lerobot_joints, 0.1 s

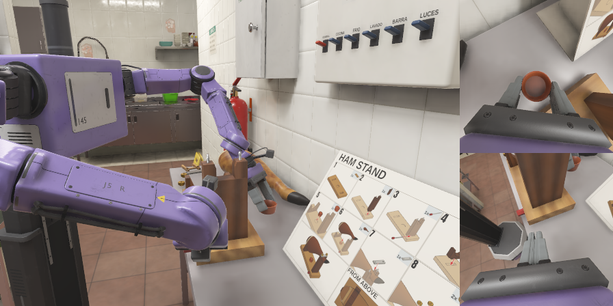R joints 78 59 78 87 117 73 -117, 488 -202 122, -15 73 -67, 98 20 0, 3. L joints 96 34 51 96 44 39 58, 593 131 77, 50 -19 -84, -34 -94 1, 55. Torso joints 824. Base. Camera 652 -751 469, -19 95 -25, 98 19 -1
{"right_j1.pos": 77.7, "right_j2.pos": 58.9, "right_j3.pos": 77.8, "right_j4.pos": 86.9, "right_j5.pos": 117.3, "right_j6.pos": 72.9, "right_j7.pos": -116.5, "right_grip.pos": 3, "left_j1.pos": 96.0, "left_j2.pos": 34.1, "left_j3.pos": 51.3, "left_j4.pos": 95.8, "left_j5.pos": 44.5, "left_j6.pos": 39.1, "left_j7.pos": 57.5, "left_grip.pos": 59, "t1.pos": 823.6, "forward.pos": 0.0, "left.pos": 0.0, "turn_left.pos": 0.0}

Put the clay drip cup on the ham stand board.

{"right_j1.pos": 77.7, "right_j2.pos": 58.9, "right_j3.pos": 77.8, "right_j4.pos": 87.0, "right_j5.pos": 117.3, "right_j6.pos": 72.8, "right_j7.pos": -116.4, "right_grip.pos": 7, "left_j1.pos": 100.0, "left_j2.pos": 40.2, "left_j3.pos": 50.2, "left_j4.pos": 111.5, "left_j5.pos": 34.1, "left_j6.pos": 47.1, "left_j7.pos": 64.8, "left_grip.pos": 56, "t1.pos": 823.6, "forward.pos": 0.0, "left.pos": 0.0, "turn_left.pos": 0.0}
